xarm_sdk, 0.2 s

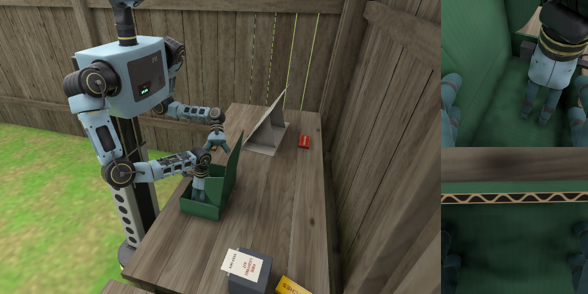R 336 -48 14, 0 0 -100, -6 100 0, 112, tips 18 -66 131, 19 66 131, -19 66 131, -19 -66 131. L 361 51 152, 31 -76 -58, -93 -38 0, 110, tips 19 66 131, 19 -60 133, -19 -66 131, -19 66 131. Base. Camera 715 -742 808, -32 76 -56, 92 39 -1
right.set_servo_cartesian([336.1, -48.0, 14.5, -180.0, 0.2, -176.3])
right.set_gripper_position(850)
right.move_thumb(18.2, -66.0, 131.3)
right.move_index(18.6, 66.1, 131.1)
right.move_middle(-18.6, 66.1, 131.0)
right.move_ring(-18.6, -66.0, 131.2)
left.set_servo_cartesian([360.6, 51.4, 151.7, 180.0, -54.8, -67.7])
left.set_gripper_position(838)
left.move_thumb(18.6, 66.3, 131.1)
left.move_index(18.6, -59.9, 133.4)
left.move_middle(-18.6, -66.0, 131.2)
left.move_ring(-18.6, 66.3, 131.3)
base.move(0.0, 0.0, 0.0)

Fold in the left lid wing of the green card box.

right.set_servo_cartesian([334.7, -49.3, 6.1, -179.9, -0.2, -176.4])
right.set_gripper_position(766)
right.move_thumb(18.3, -62.6, 132.4)
right.move_index(18.6, 60.7, 133.1)
right.move_middle(-18.6, 62.7, 132.3)
right.move_ring(-18.6, -61.3, 133.0)
left.set_servo_cartesian([375.3, 48.0, 151.5, 180.0, -54.8, -66.5])
left.set_gripper_position(846)
left.move_thumb(18.6, 66.5, 131.1)
left.move_index(18.6, -64.4, 131.9)
left.move_middle(-18.6, -65.9, 131.2)
left.move_ring(-18.6, 66.2, 131.4)
base.move(0.1, 0.0, 0.0)
